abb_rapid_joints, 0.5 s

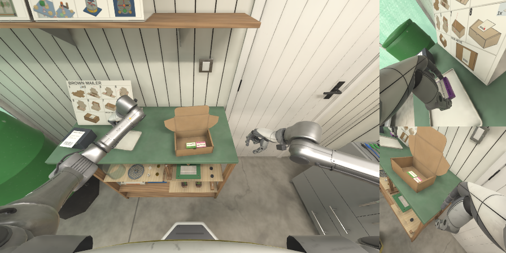R joints 14 79 -39 133 50 -43 40, 489 -306 144, -8 16 -98, 91 42 0, 18, tips 15 27 134, 17 75 135, 7 47 80, -11 44 71. L joints 36 33 -31 79 9 -107 104, 679 421 81, 0 0 -100, -14 -99 0, 36, tips 12 -13 134, 16 -84 135, 7 -47 69, -11 -45 61. Torso joints 858. Base. Head 0 48. Camera 134 -1 695, 67 0 -74, 0 -100 0
T_ROB_R: MoveAbsJ [13.6,79.2,-39.1,132.9,49.9,-42.6,40.1], vmax, fine, tool0;
T_ROB_R: g_MoveTo 17.6;
T_ROB_R: Set_thumb [14.7,27.0,133.7];
T_ROB_R: Set_index [16.8,74.6,135.4];
T_ROB_R: Set_middle [6.7,47.1,79.7];
T_ROB_R: Set_ring [-10.8,43.7,71.2];
T_ROB_L: MoveAbsJ [35.6,33.0,-31.0,79.0,9.5,-106.6,104.0], vmax, fine, tool0;
T_ROB_L: g_MoveTo 36.3;
T_ROB_L: Set_thumb [12.4,-13.0,134.1];
T_ROB_L: Set_index [16.4,-83.6,135.3];
T_ROB_L: Set_middle [7.1,-47.3,69.1];
T_ROB_L: Set_ring [-10.8,-45.1,61.2];
Set_torso [857.9];
Set_base [0.0,0.0,0.0];
Set_head [0.0,47.9];

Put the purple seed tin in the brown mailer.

T_ROB_R: MoveAbsJ [13.5,79.2,-39.1,132.9,49.9,-42.5,40.1], vmax, fine, tool0;
T_ROB_R: g_MoveTo 17.4;
T_ROB_R: Set_thumb [14.8,26.9,133.9];
T_ROB_R: Set_index [16.5,73.9,134.5];
T_ROB_R: Set_middle [6.6,47.2,80.0];
T_ROB_R: Set_ring [-10.8,43.7,71.3];
T_ROB_L: MoveAbsJ [35.8,33.7,-29.8,83.8,9.6,-110.6,102.1], vmax, fine, tool0;
T_ROB_L: g_MoveTo 21.4;
T_ROB_L: Set_thumb [13.3,-30.9,132.1];
T_ROB_L: Set_index [17.7,-67.1,132.8];
T_ROB_L: Set_middle [7.1,-48.3,67.6];
T_ROB_L: Set_ring [-10.8,-46.9,60.4];
Set_base [0.0,-0.1,0.0];
